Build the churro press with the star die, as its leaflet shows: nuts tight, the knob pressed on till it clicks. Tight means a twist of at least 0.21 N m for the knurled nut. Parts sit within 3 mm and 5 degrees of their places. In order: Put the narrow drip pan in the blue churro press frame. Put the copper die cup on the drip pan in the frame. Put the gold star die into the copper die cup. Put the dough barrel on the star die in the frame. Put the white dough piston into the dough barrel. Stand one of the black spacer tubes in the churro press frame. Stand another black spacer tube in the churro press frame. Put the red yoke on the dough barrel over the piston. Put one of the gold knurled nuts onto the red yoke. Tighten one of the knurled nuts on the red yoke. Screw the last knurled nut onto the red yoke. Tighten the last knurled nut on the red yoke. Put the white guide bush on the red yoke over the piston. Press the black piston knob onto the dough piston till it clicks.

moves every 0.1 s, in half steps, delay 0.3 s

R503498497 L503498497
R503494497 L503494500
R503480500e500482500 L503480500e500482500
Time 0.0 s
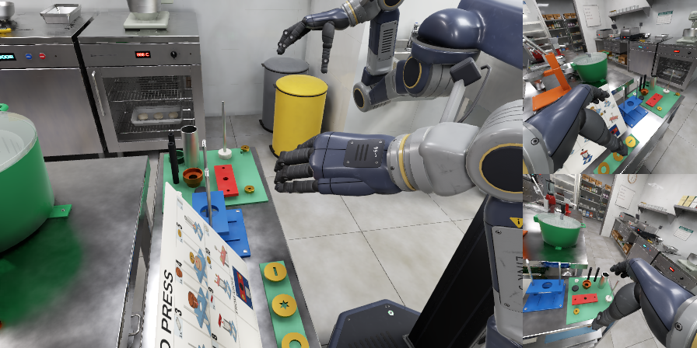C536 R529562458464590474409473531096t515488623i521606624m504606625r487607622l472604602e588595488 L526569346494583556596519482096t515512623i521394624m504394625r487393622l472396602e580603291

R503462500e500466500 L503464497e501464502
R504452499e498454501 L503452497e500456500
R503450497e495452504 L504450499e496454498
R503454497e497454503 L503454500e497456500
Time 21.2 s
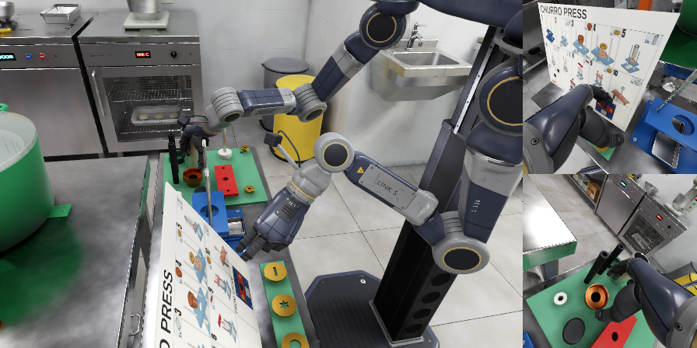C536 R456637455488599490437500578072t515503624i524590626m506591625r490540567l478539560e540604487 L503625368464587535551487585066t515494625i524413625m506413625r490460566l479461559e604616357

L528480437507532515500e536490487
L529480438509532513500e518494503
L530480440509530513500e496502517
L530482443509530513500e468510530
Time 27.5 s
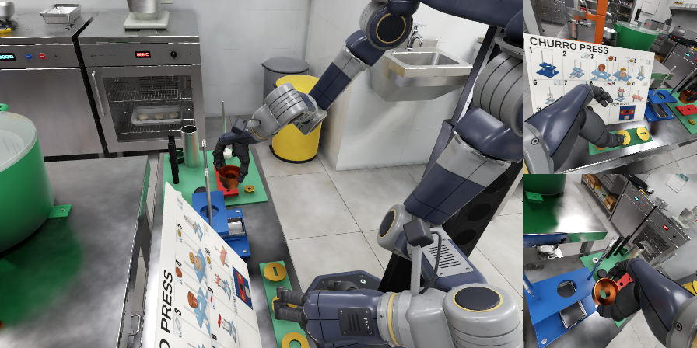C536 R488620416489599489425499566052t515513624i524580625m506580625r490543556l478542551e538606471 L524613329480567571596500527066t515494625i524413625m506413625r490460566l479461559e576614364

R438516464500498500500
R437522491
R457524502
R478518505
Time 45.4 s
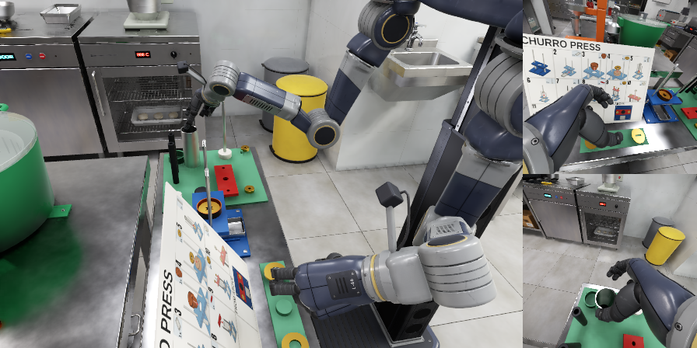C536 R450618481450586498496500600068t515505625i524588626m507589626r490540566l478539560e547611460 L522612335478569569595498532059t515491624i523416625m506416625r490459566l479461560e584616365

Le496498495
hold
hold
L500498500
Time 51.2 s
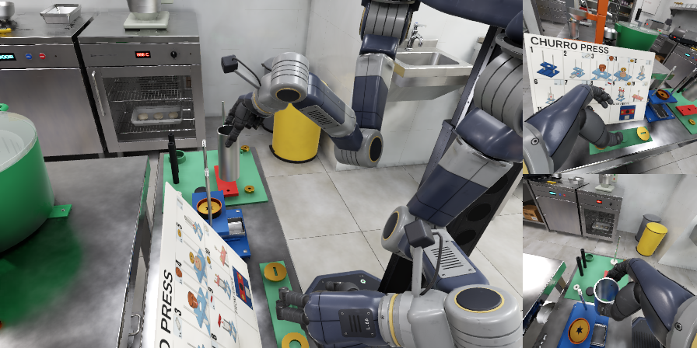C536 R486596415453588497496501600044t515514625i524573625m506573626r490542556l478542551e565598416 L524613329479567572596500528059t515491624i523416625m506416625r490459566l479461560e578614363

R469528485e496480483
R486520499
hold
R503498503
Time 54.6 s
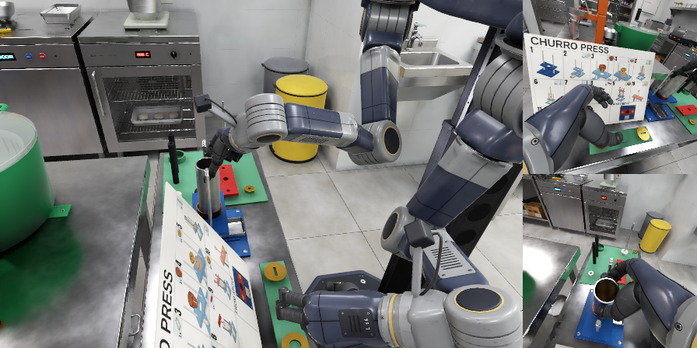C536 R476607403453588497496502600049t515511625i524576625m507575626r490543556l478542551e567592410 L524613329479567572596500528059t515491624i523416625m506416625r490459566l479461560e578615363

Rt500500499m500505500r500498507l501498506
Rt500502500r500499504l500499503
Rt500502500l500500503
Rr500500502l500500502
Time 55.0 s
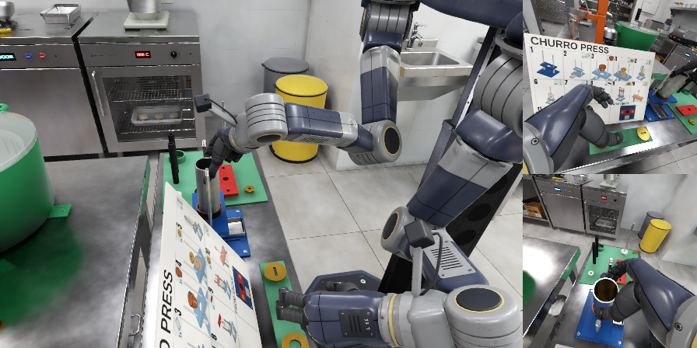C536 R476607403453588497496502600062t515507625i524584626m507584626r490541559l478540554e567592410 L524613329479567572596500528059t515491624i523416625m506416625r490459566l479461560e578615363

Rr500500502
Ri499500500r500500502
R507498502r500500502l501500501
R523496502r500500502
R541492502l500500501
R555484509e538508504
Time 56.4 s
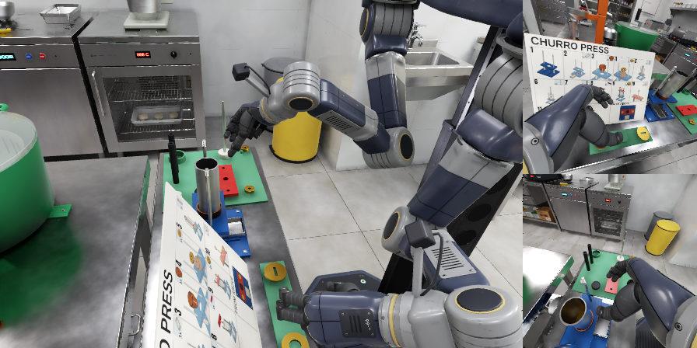C536 R486597422446583486484506599060t515509625i523584625m507584626r490540566l478540559e578603421 L524613329479567572596500528059t515491624i523416625m506416625r490459566l479461560e578615363

R483476606490476522500
R484480608490476522500
R486480607490476522500
R492484604490476522500
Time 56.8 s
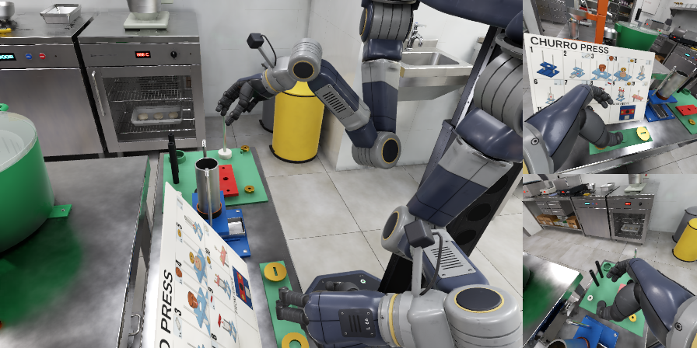C536 R481591444438572469464509593060t515509625i523584625m507584626r490540566l478540559e576611436 L524613329479567572596500528059t515491624i523416625m506416625r490459566l479461560e578615363

R496488603488476520500
R499490598488478520500
R501494591490480519500
R503498590490480519500
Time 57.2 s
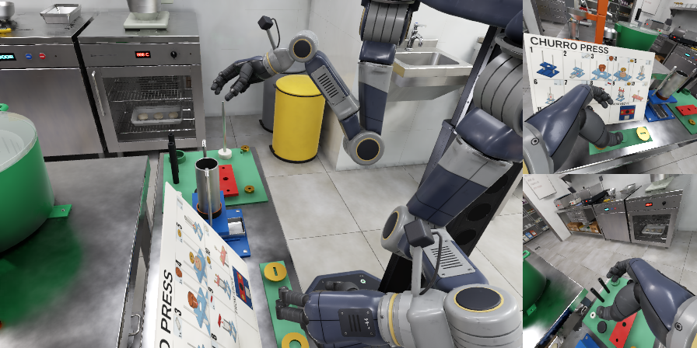C536 R479586467434558452446508584060t515509625i523584625m507584626r490540566l478540559e572615447 L524613329479567572596500528059t515491624i523416625m506416625r490459566l479461560e578615363

R507502591490480519500
R511508593491480521500
R516520586493480519500
R517530572493482516500
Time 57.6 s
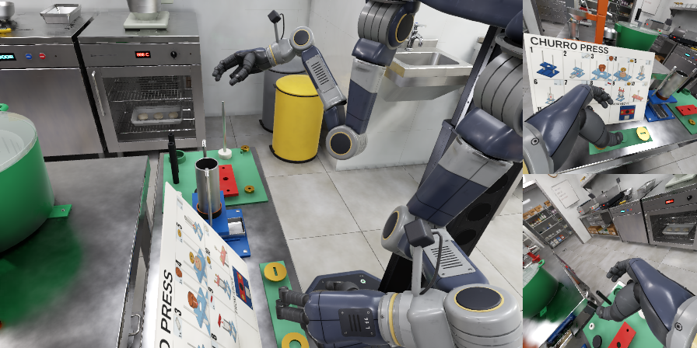C536 R479585487436545437432506573060t515509625i523584625m507584626r490540566l478540559e556612450 L524613329479567572596500528059t515491624i523416625m506416625r490459566l479461560e578615363

R512532542493488514500
R505530515495492510500
R501518502
R502504499
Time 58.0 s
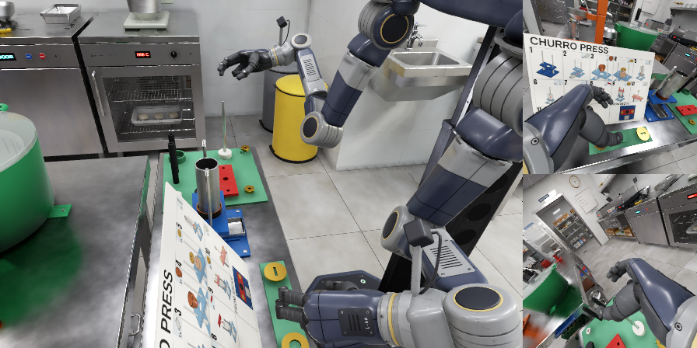C536 R482590504441532426422500563060t515509625i523584625m507584626r490540566l478540559e546610458 L524612329479567571596500528059t515491624i523416625m506416625r490459566l479461560e578615363

hold
hold
R502502499m500499500
R499516493t500509500i500491500m500490500
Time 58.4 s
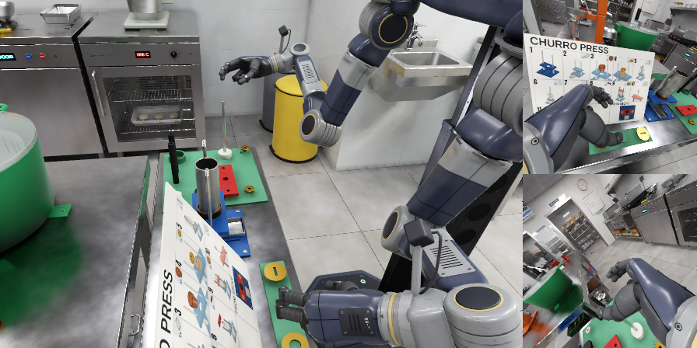C536 R482593504442529424420498560060t515509625i523584625m507584626r490540566l478540559e547610459 L524613329479567571596500528059t515491624i523416625m506416625r490459566l479461560e578615363

R495532488t500512500i500488500m500488500e521508485
R494544484t500511500i500489500m500494500e530510480
R492548481t500503500m500496500e540510482
R489550481t500503500e542510485
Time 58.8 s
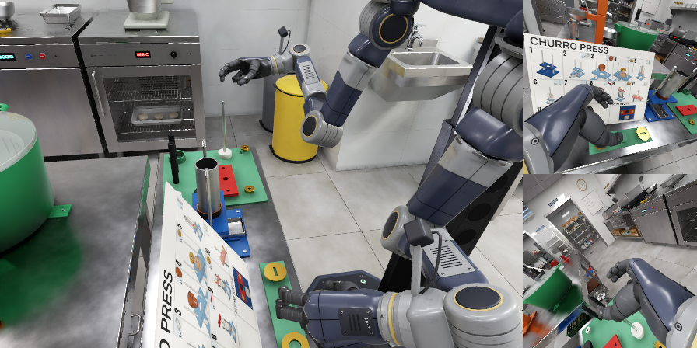C536 R481595503442529424421499561051t515513625i523580626m507579626r490540566l478540559e549611457 L524613329479567571596500528059t515491624i523416625m506416625r490459566l479461560e578615363

R489550481t500503499i500498499m500495499e539508487
R490548479t500502500i501500500m500499500
R490546482
R493536485i500501500m500501500
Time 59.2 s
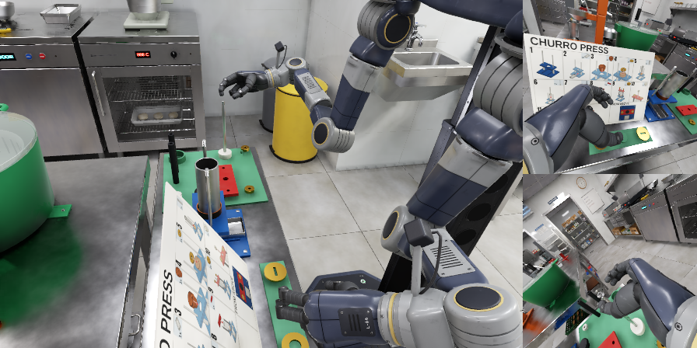C536 R479606499442529424420499561037t515520625i523572626m507573626r490540566l478540559e558614453 L524613329479567571596500528059t515491624i523416625m506416625r490459566l479461560e578615363

R497526490
R499514496
hold
R502498499
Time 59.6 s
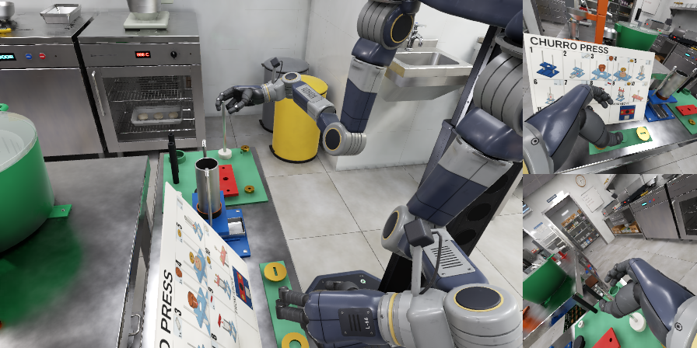C536 R477615495442529424421498561035t515522625i524572625m507572626r490540566l478540559e564614452 L524613329479567571596500528059t515491624i523416625m506416625r490459566l479461560e578614363

hold
hold
hold
hold
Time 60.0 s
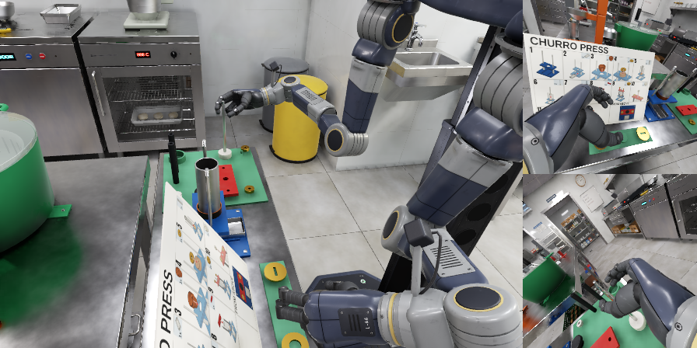C536 R476617495442529424421499561035t515522625i523572625m507572625r490540566l478540559e564614451 L524613329479567571596500528059t515491624i523416625m506416625r490459566l479461560e578614363

hold
R502498499
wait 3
Rt500506500i500496501m500495500
hold
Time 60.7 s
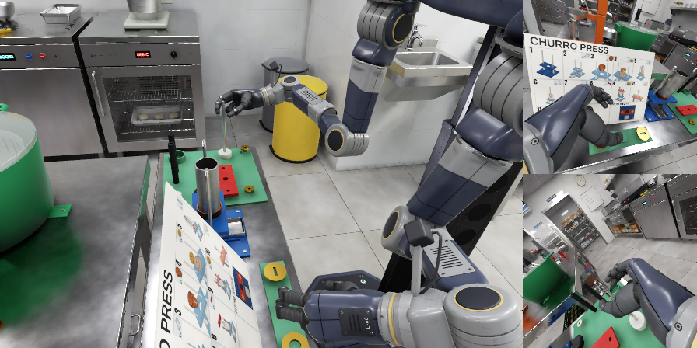C536 R476616495442529424421499561035t515522625i523572625m507572625r490540566l478540559e564614451 L524613329479567571596500528059t515491624i523416625m506416625r490459566l479461560e578614363

Rt500506500i500496500m500495500
Rt500505500i500493500m500495500
Rt500505500i500493500m500495500
Rt500505500i500494500m500495500
Rt500505500i500493500m500495500
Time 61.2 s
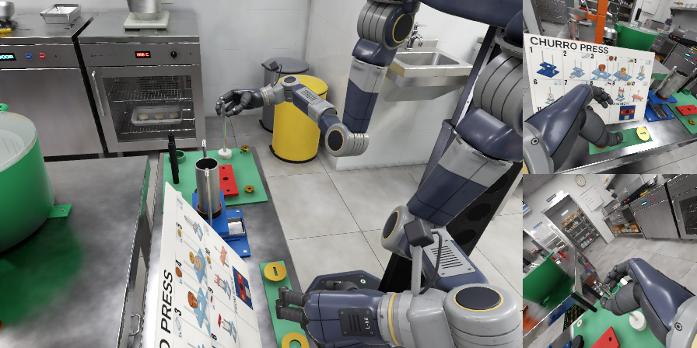C536 R476616495442529424421499561023t515528625i524567626m507566625r490540566l478540559e564614451 L524613329479567571596500528059t515491624i523416625m506416625r490459566l479461560e578614363

Rt500505500i500494500m500495500
Rt500505500i500494500m500495500
Rt499505500i500493500m500494500
Rt499500499i500498499m500494499
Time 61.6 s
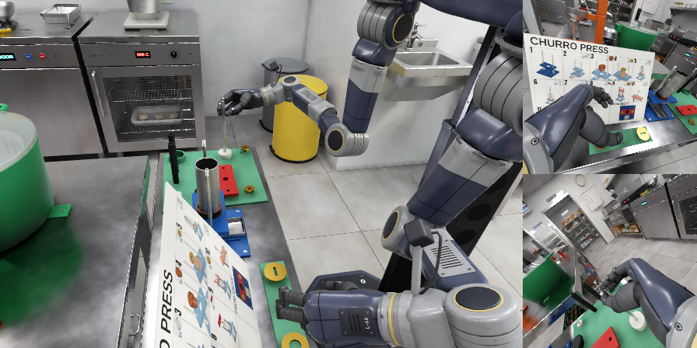C536 R476616495442529424421499561010t516534625i524558626m507559626r490540566l478540559e564614451 L524613329479567571596500528059t515491624i523416625m506416625r490459566l479461560e578614363

Rt500505498i499495498m499498499
Rt501514496i498494497m499497498r500500498l501500499
Rt502521493i498491497m499495497r500500497l501500497
R503494500t502522492i498490496m500492496
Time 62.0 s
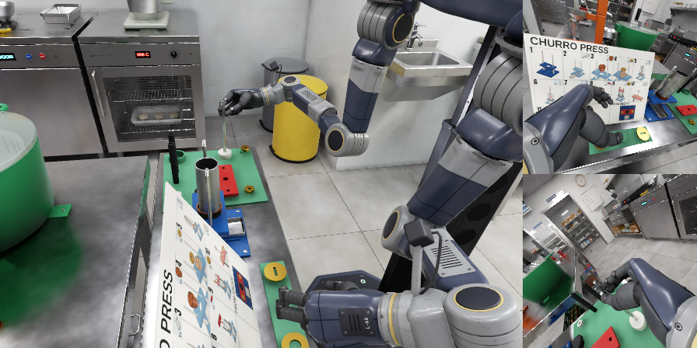C536 R476616495442529424421499561006t515533625i524555626m507555626r490540566l478540559e564614451 L524613329479567571596500528059t515491624i523416625m506416625r490459566l479461560e578614363

R503484500i498488495r500500497
R502476499m499491495r500500497l500500498
R502476499i497489496l501500498
R503482500r500500497l501501498
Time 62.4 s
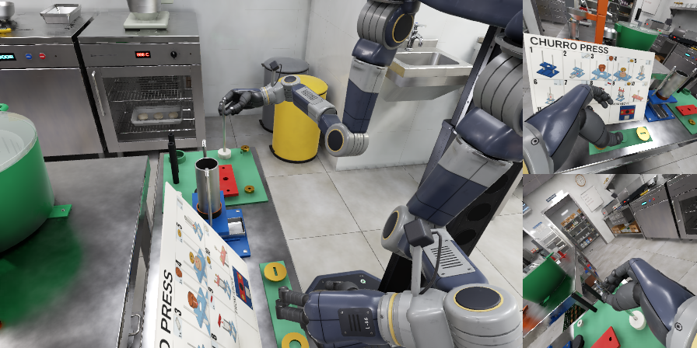C536 R476615495442530424421499561004t515537625i524555626m507556625r490540563l479540556e564614451 L524613329479567571596500528059t515491624i523416625m506416625r490459566l479461560e578614363

R501490502l500501498
hold
Rr500501497l500500498
hold
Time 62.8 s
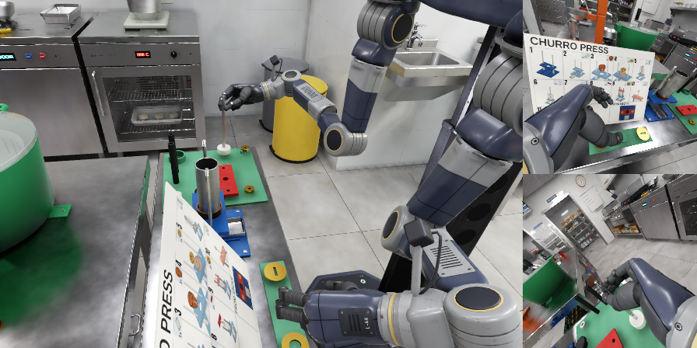C536 R476612495442530424421499561004t515537625i523555626m506556625r490540560l479540554e563614452 L524613329479567571596500528059t515491624i523416625m506416625r490459566l479461560e578614363

R503488497
R499466493r499501499l500501499
R493442480501502502500
R487424464501506502500e495496478
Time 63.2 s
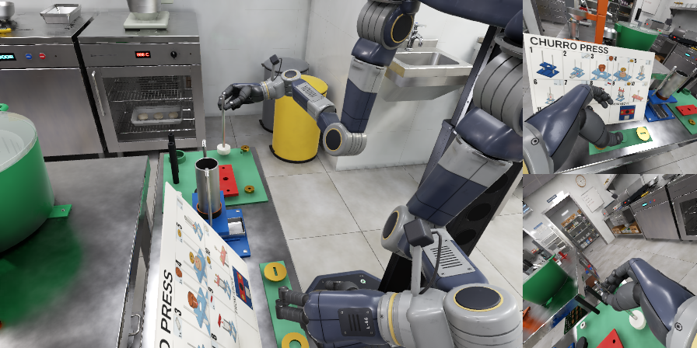C536 R476611495442529424421499561004t515537625i523555626m506556625r490541557l479540552e563614452 L524613329479567571596500528059t515491624i523416625m506416625r490459566l479461560e578614363

R481414447500510500500m500491496r500502499
R479414436500514500500
R480418430500514500500
R482422426498514501500e492478441
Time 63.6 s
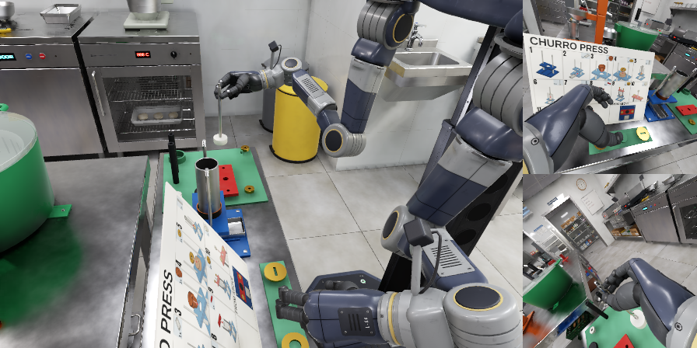C536 R473596487438530427423498564004t515537625i523555626m506556625r490542556l478541551e562613447 L524613329479567571596500528059t515491624i523416625m506416625r490459566l479461560e578615363

R483424422498514501500
R485428418500514500500
R489430417501514502500
R493434414501514502500
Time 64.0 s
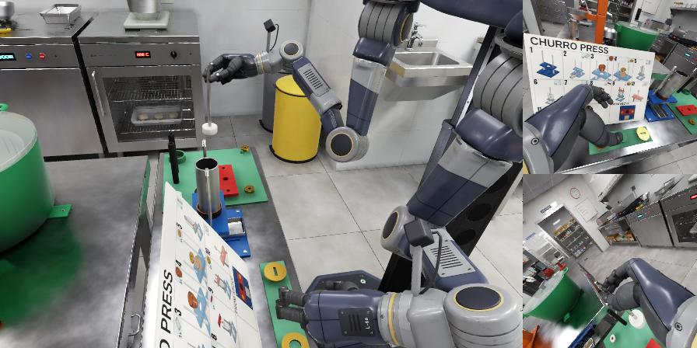C536 R468580473432529433430499571004t515537624i523555626m506556625r490543556l478541551e562611439 L524613329479567571596500528059t515491624i523416625m506416625r490459566l479461560e578615363

R497438410500514500500
R501442409500516500500e542430411
R506446408500516500500
R509450406500514500500
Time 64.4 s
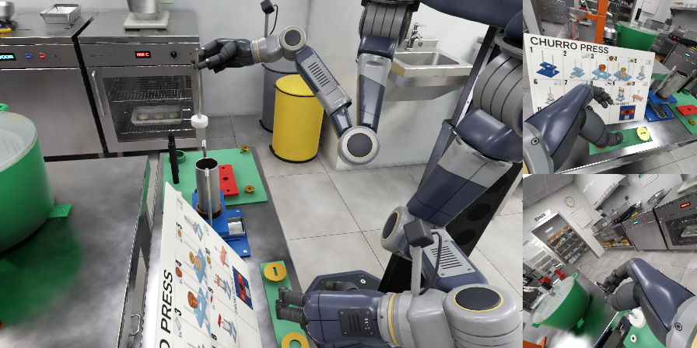C536 R465564452424529442439498579004t515537624i523555626m506556625r490543556l478541551e564599418 L524613329479567571596500528059t515491624i523416625m506416625r490459566l479461560e578615363

R515458403500514500500
R519466402501514502500
R526474401t504520493
R535488402
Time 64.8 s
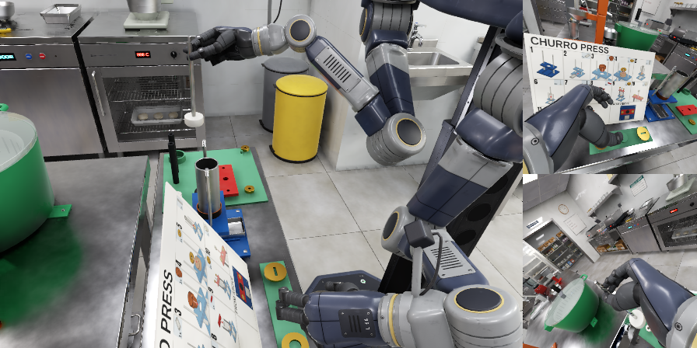C536 R466554433419529450447499585004t515537624i523555626m506556625r490543556l478541551e575587405 L524613329479567572596500528059t515491624i523416625m506416625r490459566l479461560e578615363

R537508413500502500500
R534530432
R526542457
R516540481
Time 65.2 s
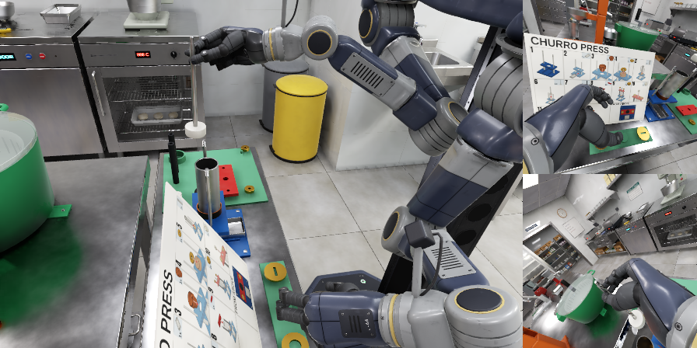C536 R473551408416529454451498587004t515536625i523555626m506555625r490543556l478541551e597577402 L524613329479567572596500528059t515491624i523416625m506416625r490459566l479461560e578615363

R507528496
hold
R501502502
hold
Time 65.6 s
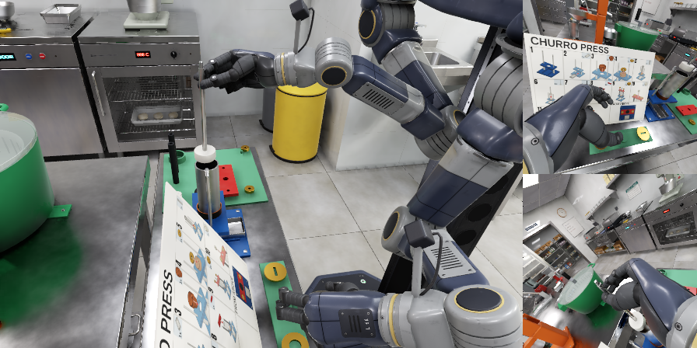C536 R477559402416529454452498588004t515536625i523555626m506555625r490543556l478541551e601584408 L524613329479567572596500528059t515491624i523416625m506416625r490459566l479461560e578615363

R503498503
hold
hold
hold
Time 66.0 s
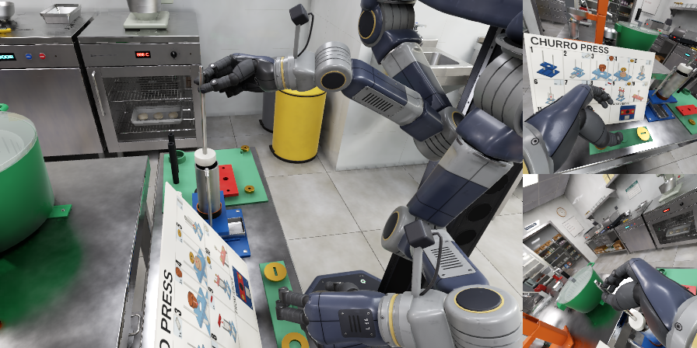C536 R477560402416529454452498588004t515536625i523555626m506555625r490543556l478541551e601584408 L524613329479567572596500528059t515491624i523416625m506416625r490459566l479461560e578615363

hold
R502498506
hold
hold
